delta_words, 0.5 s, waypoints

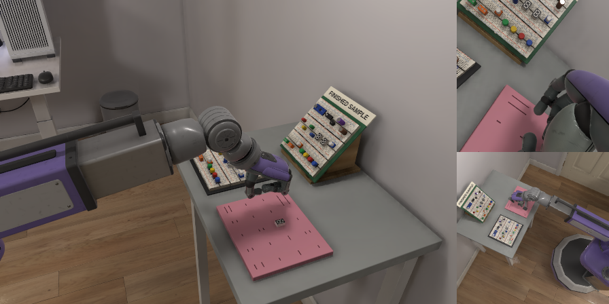R 83 524 612, 1 100 1, 94 -1 34, 10, tips 17 27 104, 18 68 105, 6 36 87, -9 31 78, -18 32 70. Camera 1379, 0 56 83, 100 1 0

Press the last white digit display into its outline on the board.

R right 26 down 30 near 50 tipnear 1 ccw 1 close 1t500500500i500500500m500500499r500500499l500500501
